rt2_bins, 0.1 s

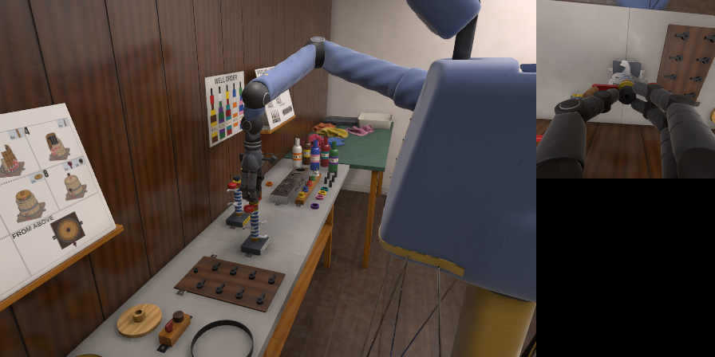R 649 8 224, 0 0 -100, -18 98 0, 19, tips 0 -22 176, 15 20 177, -15 20 177. Base. Camera 10 971 736, 48 -80 -36, -86 -51 -1

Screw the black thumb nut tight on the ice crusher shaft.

0 128 128 128 128 128 91 248 128 128 128 128 128 128 128 128 128 128 128 128
